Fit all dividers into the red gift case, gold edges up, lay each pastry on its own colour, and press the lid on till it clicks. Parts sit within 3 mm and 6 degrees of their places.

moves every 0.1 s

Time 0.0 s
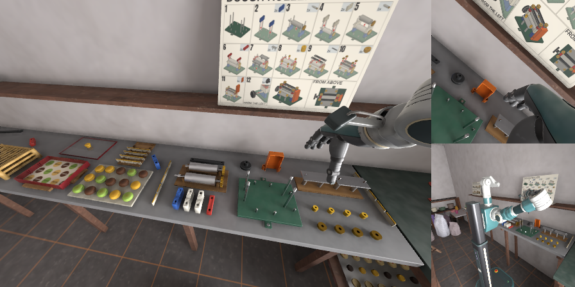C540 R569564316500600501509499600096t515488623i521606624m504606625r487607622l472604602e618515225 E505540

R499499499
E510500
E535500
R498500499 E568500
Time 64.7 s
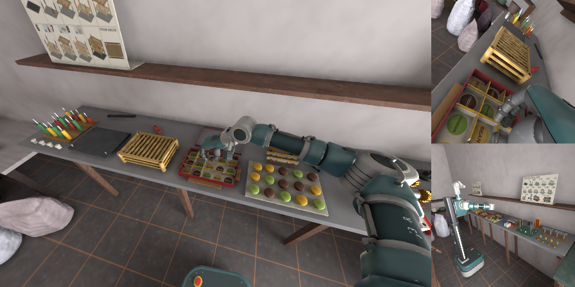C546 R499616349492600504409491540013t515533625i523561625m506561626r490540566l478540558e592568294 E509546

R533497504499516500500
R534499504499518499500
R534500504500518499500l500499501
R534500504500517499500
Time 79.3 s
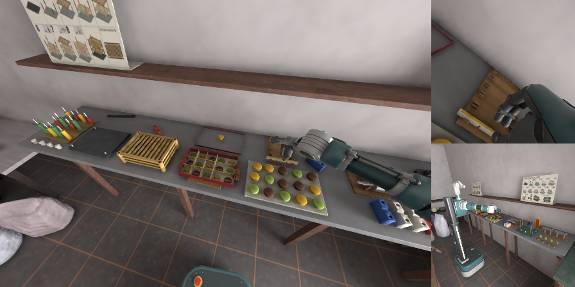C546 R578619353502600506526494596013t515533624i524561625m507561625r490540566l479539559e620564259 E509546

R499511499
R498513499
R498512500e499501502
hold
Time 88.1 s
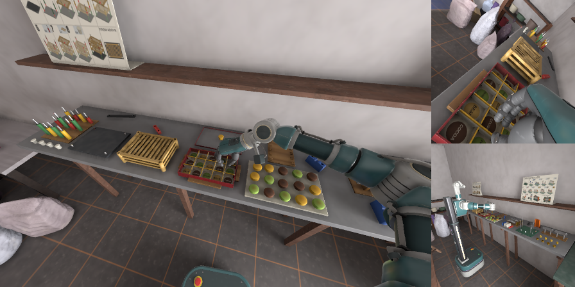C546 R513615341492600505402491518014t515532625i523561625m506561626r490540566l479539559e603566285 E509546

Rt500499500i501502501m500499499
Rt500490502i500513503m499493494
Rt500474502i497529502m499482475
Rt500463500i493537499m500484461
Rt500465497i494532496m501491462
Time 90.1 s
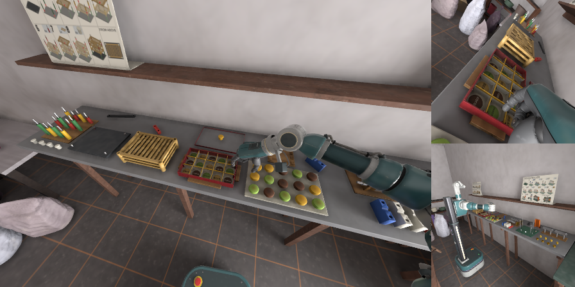C546 R533616335494600505406493534043t515507624i515586625m506544575r490540566l479539559e615563269 E509546

R547499486498512499500t500506500i500496500m500500499
R547499486498512498500t501516498i501486498m500500497r500500498l500500499
R547500485499512498500t500501500i500497500m500499500r501500500l500500501
R548500486499512498500t500502500m500500501r500500501
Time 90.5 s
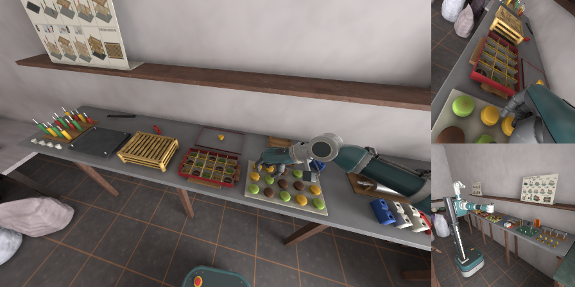C546 R554616329496600504414495551023t516520624i516573625m506544573r490540565l479539559e623560251 E509546

R548499486498511499500r500500501l500500501
R547499486498511499500
R547499486499512498500
R547499486499512498500
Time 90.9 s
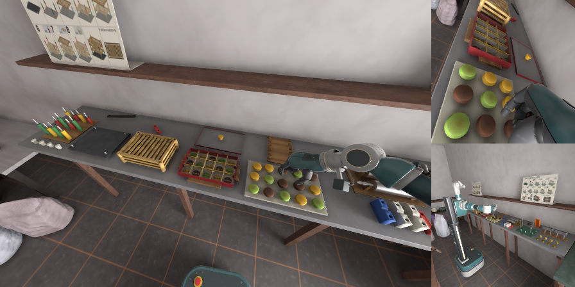C546 R576615323498600502425497566028t515517624i515576626m506544575r490540566l478539560e627557234 E509546

R547500485499512499500
R545502486499512499500
R537505489499510499500
R525509492499507499500
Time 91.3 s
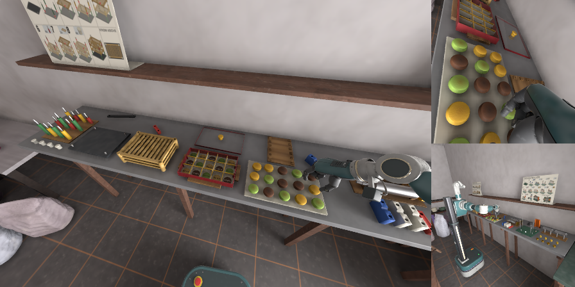C545 R595616318499600501437499578028t515517624i515576626m506544575r490540566l478539560e627554222 E509546

R512507496499504499500
hold
R499499499
hold
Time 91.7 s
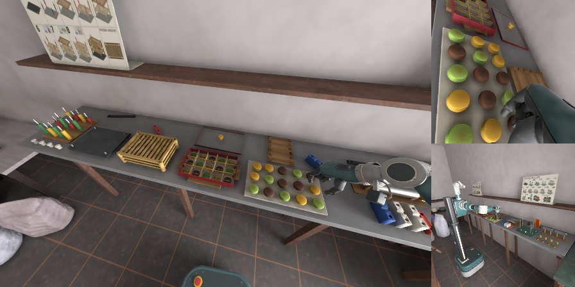C545 R598618317500600500440500580028t515517624i515576626m506544575r490540566l478539560e627554220 E509546

hold
hold
R498505500
R497511500
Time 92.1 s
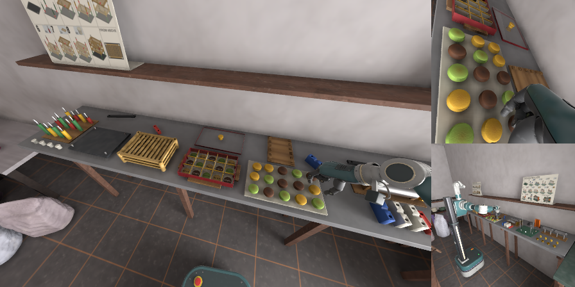C545 R598620317500600500440500580028t515517624i515576626m506544575r490540566l478539560e627554221 E509546

R497513499
R498510499
R498506499
hold
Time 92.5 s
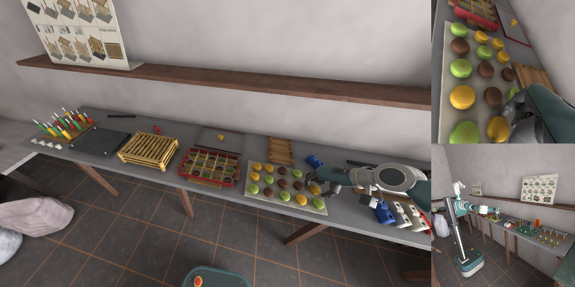C545 R598624317500600500440500580028t515517624i515576626m506544575r490540566l478539560e627554222 E509546

hold
R499499500
Rt500504500i500497500
Rt500506500i500495500
hold
Rt500505500i500495500
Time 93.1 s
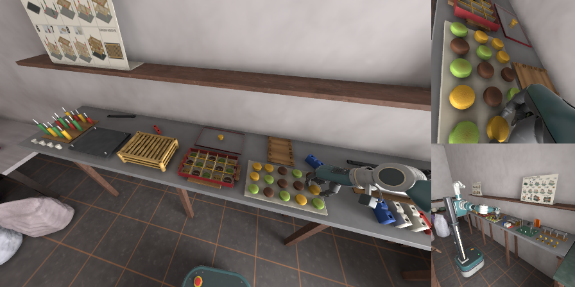C545 R598624317500600500440500580020t515523625i515572626m506544575r490540566l478539560e627555222 E509546

Rt500502500
Rt500506499i500493499m500500497r500500497l501500498
hold
R499497499t500508498i500492498m500500497r500500497l501500497
R499494499m500500497r500500497
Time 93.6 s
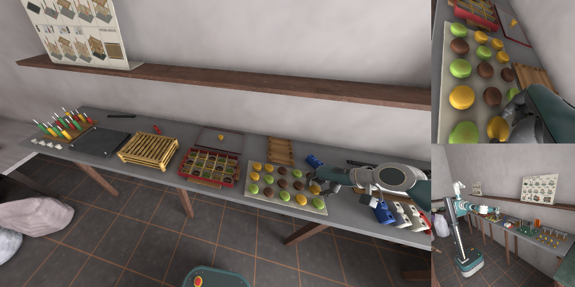C545 R598623317500600500440500580018t515524624i515570625m506544571r490540563l479539557e627554222 E509546

R498490500m500500497r500500497l500500497
R495487501m500500497r500500497
R483488507500499500500
R468490513499498499500i501494499m500500497r500501498l500501498
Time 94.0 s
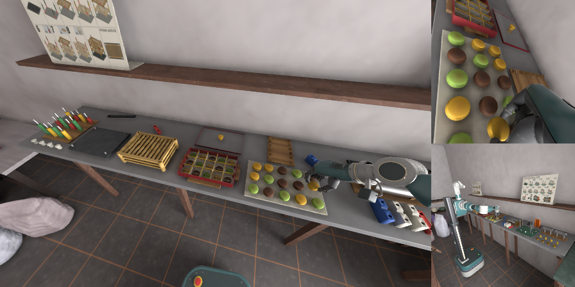C545 R593619319500600500439500579017t515525624i515569625m506544568r490540560l479539555e627554223 E509546

R456493518499497499500e501504531
R452495521499497499500
R451496522500497499500r500501499l500501499
R450497520500497499500
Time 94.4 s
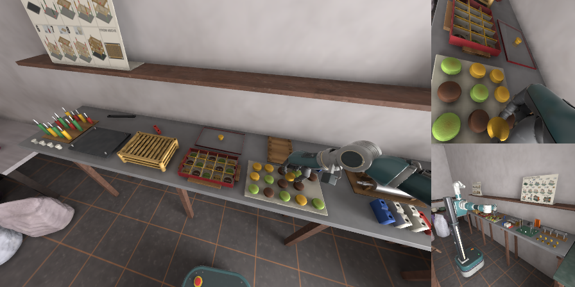C546 R573617328502600498435502576017t515525624i515569625m506544566r490541559l478541553e626557238 E509546

R450496520500497499500
R450496521499497499500
R450497521499497499500
R450497521500497499500e481501546
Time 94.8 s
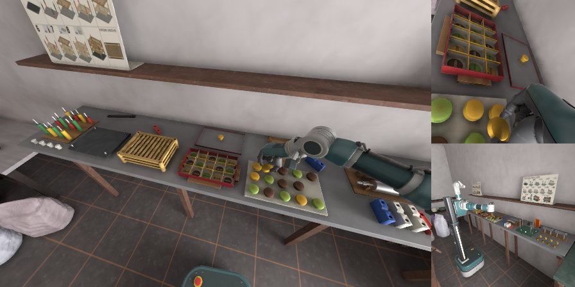C546 R552616338503600497432505573016t515525624i515569625m506544566r490542558l478541553e621560258 E509546

R451496521500497499500
R451496521500497499500
R450497520499497500500
R452499519499497500500
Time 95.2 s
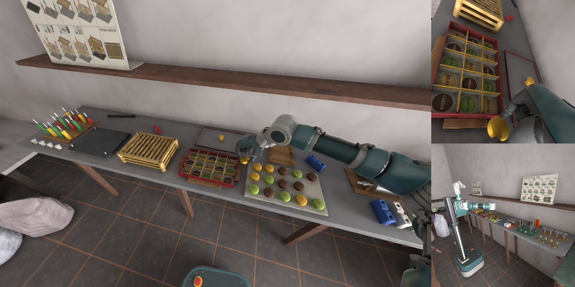C546 R531615347504600495429506570016t515525624i515569625m506544566r490542558l478541553e610561278 E509546

R461503516500498499500
R472507511500498499500
R485506505
hold
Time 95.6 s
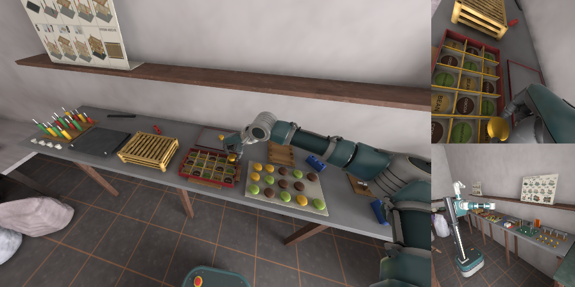C546 R521617351506600495427508568016t515525624i515569625m506544566r490542558l478541553e601563287 E509546

hold
hold
R498503499
R498506499e500500500
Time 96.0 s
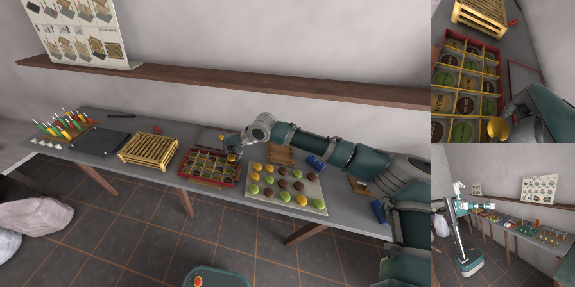C546 R521618351505600495427507568016t515525624i515569625m506544566r490542558l478541553e601564288 E509546

R499507498
R499505498
R499503499
R499501499
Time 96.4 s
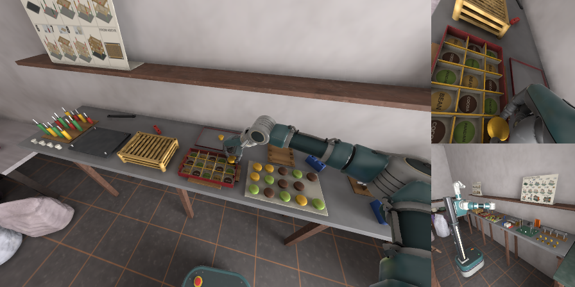C546 R521620351505600495427507568016t515525624i515569625m506544566r490542558l478541553e601564287 E509546

R499500499
hold
Rt501504499i501496499
Rt500501500i500499500
Rt500499500i500501500
Rt500499500i500501500
Rt500498500i500502500
Rt500497500i500502500
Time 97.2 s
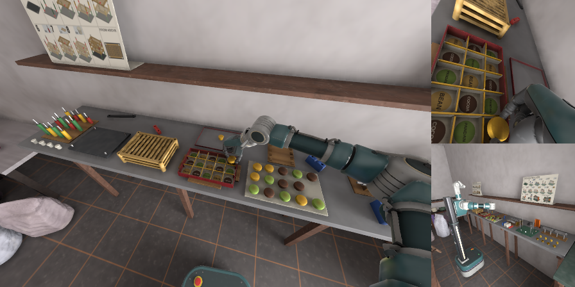C546 R521620351505600495427507568019t515523624i515571625m506544566r490542558l478541553e601564287 E509546

Rt500495500i500505500m500500501r500500501l500500501
Rm500500504r500500502
Rm500500506l501497503
Rt500498500m500500506r500500502l501498504
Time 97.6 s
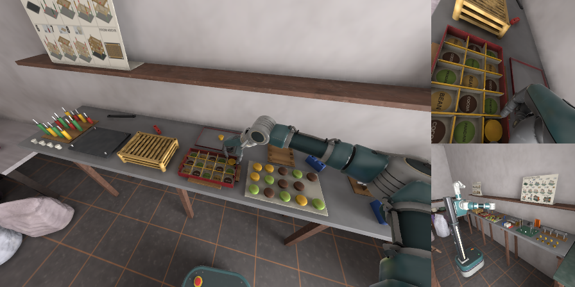C546 R521620351505600495427507568026t515519624i515575625m506544569r490541560l478541554e601564287 E509546

R500498499i500501500m500500504r500500502
R503491496l500500502
R510484492501501500500m500500501r499500502l500500502
R524487484501502501500m500500501
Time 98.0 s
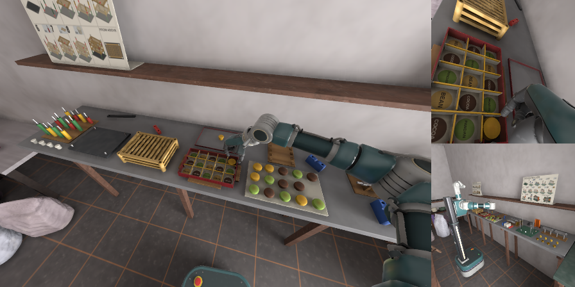C546 R523617350505600496427507569027t515518624i515576625m506544573r490541562l479539558e603562285 E509546

R537495475501502501500r500500502l500500502
R543500471500503501500r500500502
R543499471500503501500
R542499471501503500500e527492453
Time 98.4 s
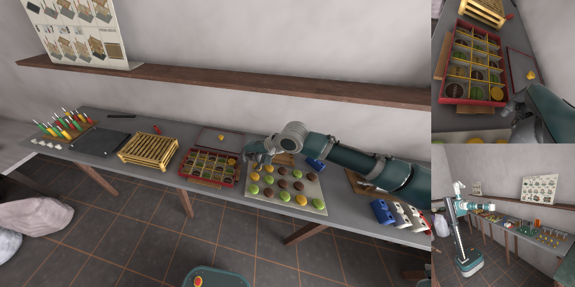C546 R541615338503600497430504571027t515518624i515576625m506544574r490541565l478539560e616562268 E509546

R543500471501503500500r500499501
R543499471500503501500
R543499471500503501500
R543499472
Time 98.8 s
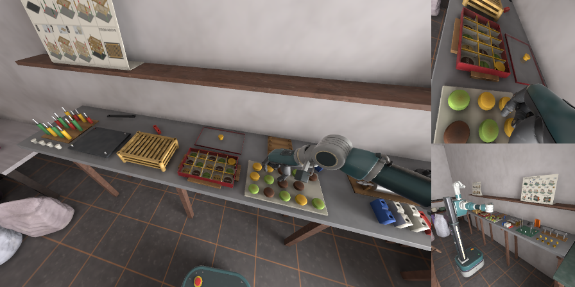C546 R560615326502600498434503575027t515518624i515576625m506544574r490540566l478539560e625558245 E509546

R543499472500502500500
R542499471501503501500
R543500471501503501500
R543500471500503500500
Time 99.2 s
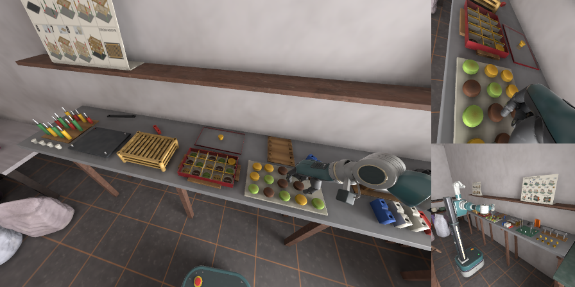C545 R579615314501600500436501577027t515518624i515576625m506544574r490540566l478539560e627554223 E509546

R541501473500503500500
R533505478500503501500
R523509484
R511507492500501500500
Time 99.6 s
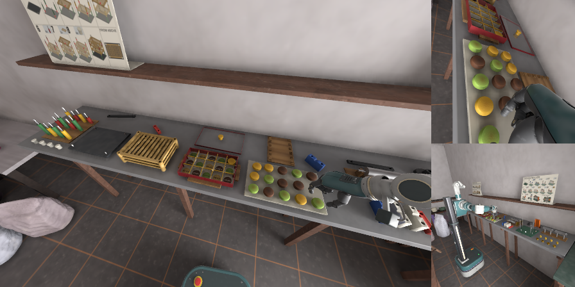C545 R594617304499600500440500580027t515518624i515576625m506544574r490540566l478539560e625550209 E509546

hold
R499500499
hold
R499500499
R498505500
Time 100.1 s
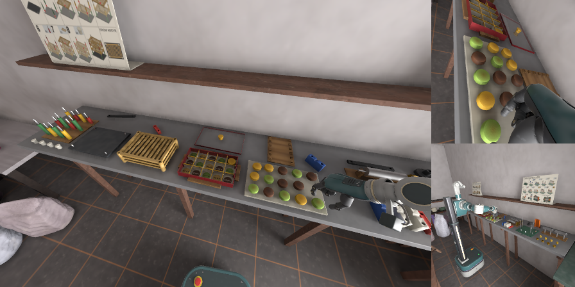C545 R595618304500600500440500580027t515518624i515576625m506544574r490540566l478539560e625550208 E509546

R498511500
R498514500
R498513500500499499500
R498507499
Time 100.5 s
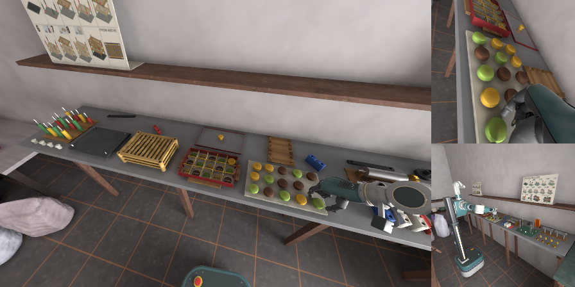C545 R594623304500600500440500580027t515518624i515576625m506544574r490540566l478539560e625550210 E509546

hold
hold
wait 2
R499500500
Rt500504500i500495500
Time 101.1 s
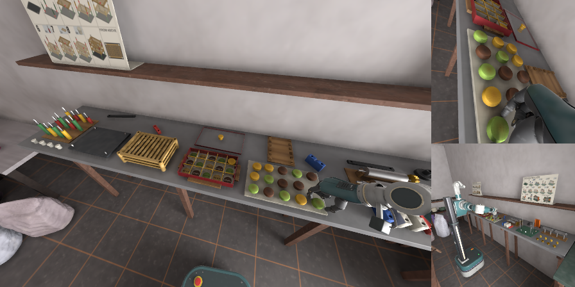C545 R594624304500600500439500579027t515518624i515576625m506544574r490540566l478539560e625551210 E509546

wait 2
Rt500503500i500495500
Rt500503500
hold
Ri500497499
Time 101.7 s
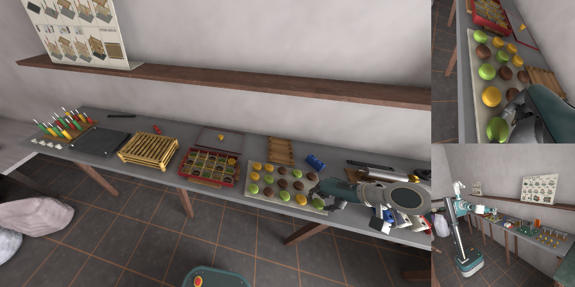C545 R594624304500600500439500579020t515522624i515570626m506544574r490540566l478539560e625551210 E509546

Rt501505499i501494498m500500497r500500497l501500497
R499498499
R499496499t501506499i501494499m500500497r500500497
R498492500m500500497r500500497l501500497
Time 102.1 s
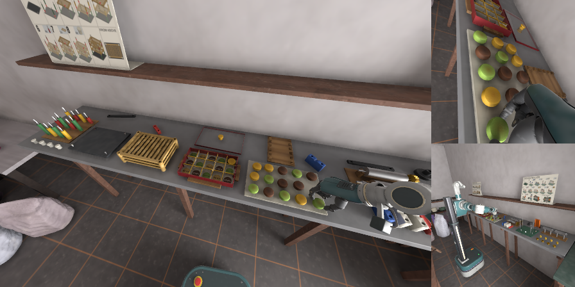C545 R594623304500600500439500580019t515522624i516569625m506544571r490540562l479539557e625550210 E509546

R498488500t500506499m500500497
R490487504m500500497r500500497
R475489511500499500500m500500497r500501498l500501498
R461492518499498499500
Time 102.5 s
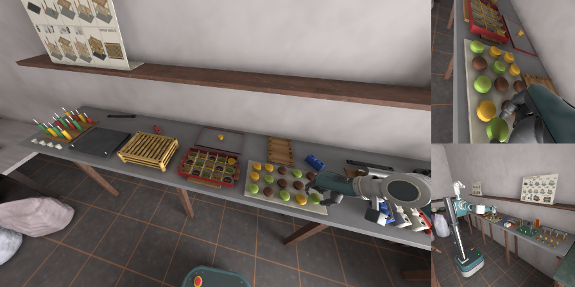C545 R588618307501600500439501579018t515523624i516568625m506544567r490541559l479540554e626551213 E509546

R454495521499497499500
R451496523499497499500m500501499r500501499l500501499
R451496523500497499500e501508546
R451496522500497499500
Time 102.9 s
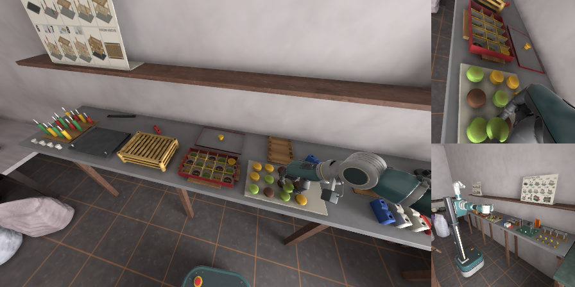C546 R567617317502600498435503576018t515523624i516568625m506545566r490542558l479541553e627556231 E509546

R451496522500497499500
R450497522499497500500
R451497522499497500500
R451497522500497499500
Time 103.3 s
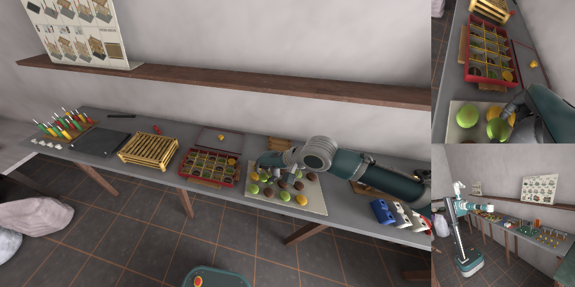C546 R546616327503600496432505573018t515523624i516568625m506545566r490542558l479541553e623560254 E509546

R451496522500497499500e477505551
R451496522500497499500e473502550
R451497522500497499500e469502548
R457501519500497499500e470504540
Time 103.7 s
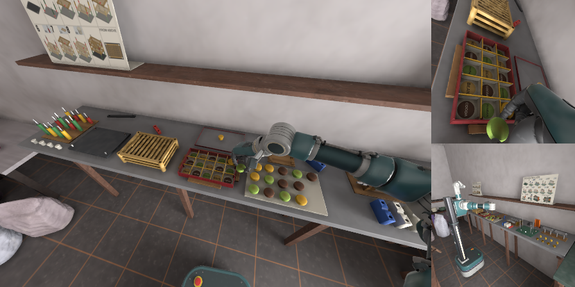C546 R526615337505600496428507569018t515524624i516568625m506545566r490542558l479541553e611562276 E509546

R466506514500498500500e477504528
R479507508500499500500e484505517
R491503503
Rt502505499
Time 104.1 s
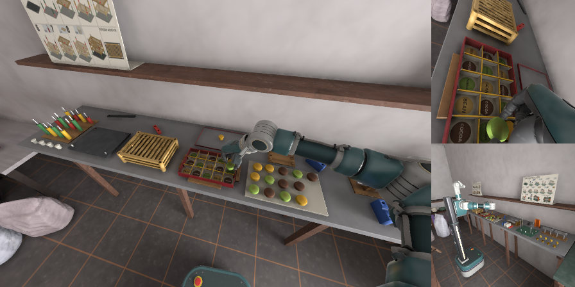C546 R519617341505600495427507568018t515524624i516568625m506545566r490542558l479541553e604563284 E509546

hold
hold
R498503499
R498507499
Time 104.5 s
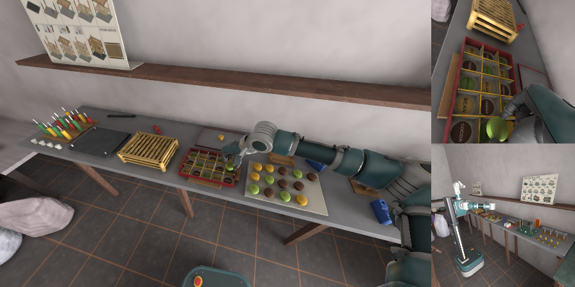C546 R518618341505600495427507568018t516524624i516568625m506545566r490542558l479541553e604563284 E509546

R498508499
R498507499
Rt499505499i500495499
R499501499
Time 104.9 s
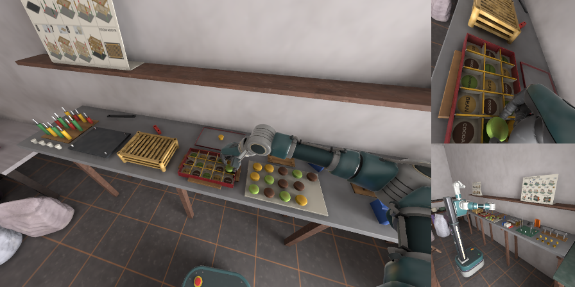C546 R518620340505600495427507568018t516524624i516568625m506545566r490542558l479541553e604565284 E509546

hold
hold
Rt500502500i500498500
Rt501500500i501500500
Rt500499500i500501500
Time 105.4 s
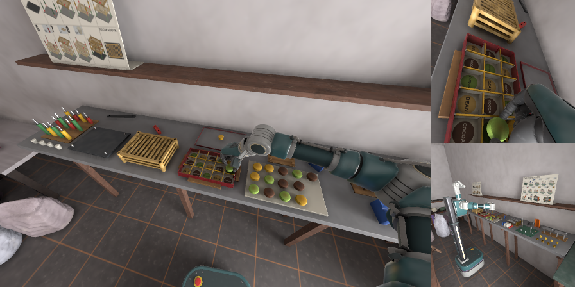C546 R518620341505600495427507568018t515524624i515569625m506545566r490542558l479541553e604565284 E509546

Rt500498500i500502500
Rt500498500i500502500
Rt500497500i500503500
Rt500497500i500504500m500499503r500500502l500500502
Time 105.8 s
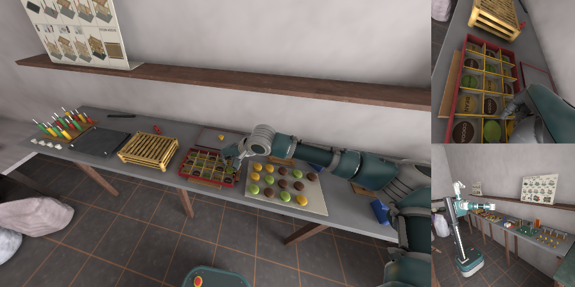C546 R518620341505600495427507568022t515521624i515571625m506545566r490542558l479541553e604565284 E509546

Rt500497500i500504500m500499505r500499505l500500503
Rt500497500i500503500m500500506l500499503
Ri500502500m500500505r500499505l500500503
R502495499r500499503l500500502
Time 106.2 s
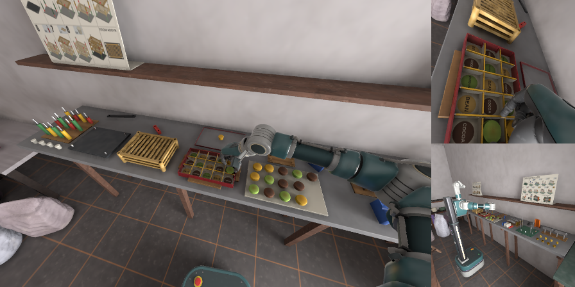C546 R518620341505600495427507568027t515518624i515575625m506544572r490541563l478540556e604565284 E509546

R507487498m500500502r500500502l500500502
R518485497500501500500r500500501
R534491495500502501500m500500501l501499502
R546497494501503501500l501499502
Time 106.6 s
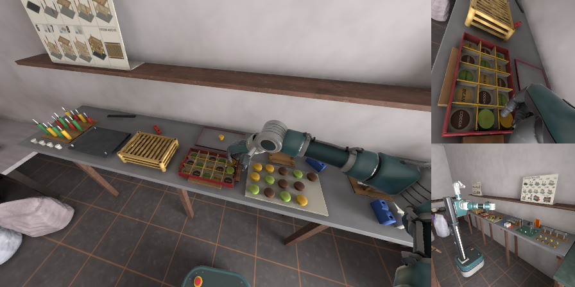C546 R527616339505600495428506569027t515518624i515576625m506544574r490540565l478540558e610562278 E509546

R550499494501503501500l500499501
R549500494501503500500e523493463
R549500494501503500500
R549499494500502501500
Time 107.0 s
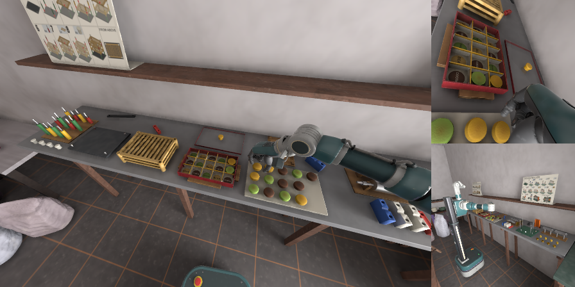C546 R549615337503600497432504573027t515518624i515576625m506544574r490540566l478539559e619560262 E509546

R549499494500502501500
R549499494501503500500l501500500
R549499494501503500500
R549499494500503500500
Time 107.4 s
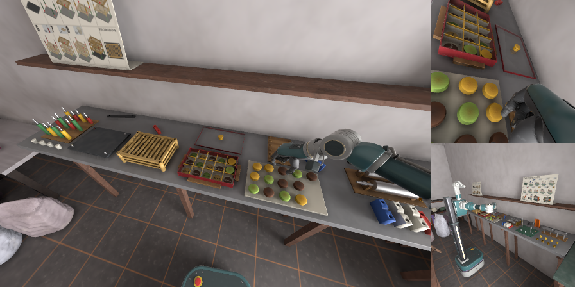C546 R570615335502600498434502575027t515518624i515576625m506544574r490540566l479539559e625559247 E509546

R549500494500503501500
R549499494501503501500
R549500494501503500500
R542503494501503500500
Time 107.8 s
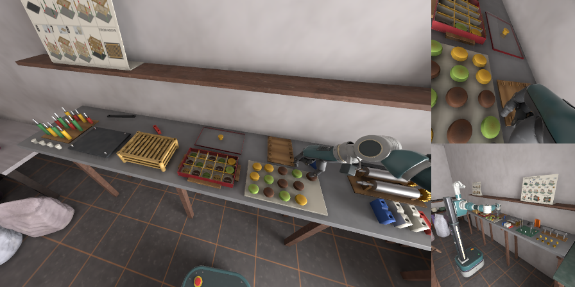C546 R592615332500600499438501578027t515518624i515576625m506544574r490540566l479539559e626557236 E509546

R532507496
R519508497500501500500e501496496
R507504498e500497499
hold
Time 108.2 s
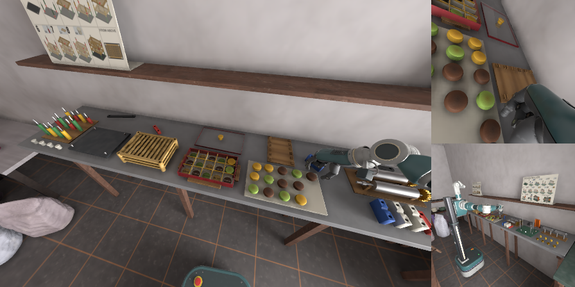C546 R602618331500600500440500580027t515518624i515576625m506544574r490540566l479539559e627557234 E509546

hold
hold
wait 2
R498498500
hold
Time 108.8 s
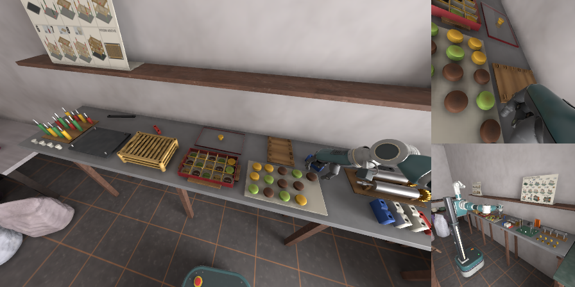C546 R602618331500600500440500580027t515518624i515576625m506544574r490540566l479539559e627557234 E509546

hold
hold
R498506499
R498512499
R498514499
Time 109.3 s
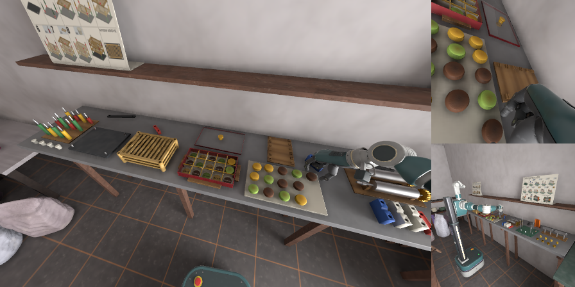C546 R602620331500600500440500580027t515518624i515576625m506544574r490540566l479539559e627557234 E509546

R498513499
R498508499
hold
hold
